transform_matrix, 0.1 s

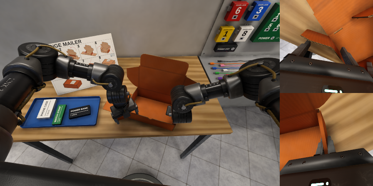R 512 -145 40, 53 -11 -84, -19 -98 1, 9. L 444 115 53, 3 -11 -99, 53 -84 11, 100. Base. Head 7 53. Camera 124 9 695, 60 7 -79, 12 -99 0
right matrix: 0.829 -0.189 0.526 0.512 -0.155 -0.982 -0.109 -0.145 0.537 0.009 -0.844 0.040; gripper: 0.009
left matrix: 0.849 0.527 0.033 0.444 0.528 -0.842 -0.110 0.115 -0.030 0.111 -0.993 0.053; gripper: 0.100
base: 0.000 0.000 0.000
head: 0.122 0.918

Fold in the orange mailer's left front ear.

right matrix: 0.823 -0.187 0.537 0.512 -0.149 -0.982 -0.113 -0.146 0.548 0.013 -0.836 0.038; gripper: 0.000
left matrix: 0.911 0.411 0.036 0.446 0.412 -0.904 -0.113 0.116 -0.014 0.118 -0.993 0.045
